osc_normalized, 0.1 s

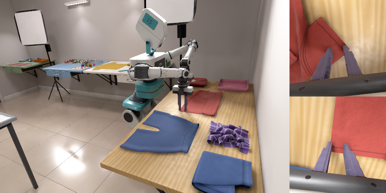R 405 -224 794, 0 -1 -100, 100 1 0, 30. L 328 92 795, 1 0 -100, -100 0 -1, 29. Base. Camera 755 -1311 1369, -47 79 -38, 87 48 -8

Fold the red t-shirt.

[-0.001, -0.001, -0.004, 0.000, 0.000, 0.000, 0.53, -0.001, 0.000, -0.004, 0.000, 0.000, 0.000, 0.55, 0.000, 0.000, 0.000]
